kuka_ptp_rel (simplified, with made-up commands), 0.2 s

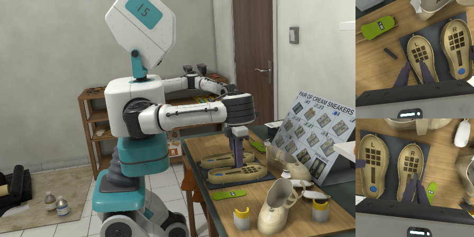R joints 97 29 -102 108 -87 80 -104, 409 -88 90, 1 -1 -100, 6 -100 1, 13. L joints 89 31 -93 102 88 -86 59, 443 109 84, 0 -1 -100, -20 -98 1, 34. Torso joints 254. Base. Camera 83 -1161 635, 9 95 -29, 99 -12 -10

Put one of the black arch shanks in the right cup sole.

R: PTP_REL {A1 -1.42, A2 -3.04, A3 -0.46, A4 0.33, A5 -1.05, A6 -0.97, A7 5.05}
R: GRIP(9.6)
L: PTP_REL {A1 -0.02, A2 2.91, A3 -0.94, A4 -3.71, A5 0.24, A6 0.70, A7 7.73}
SET_torso({t1 2.3})
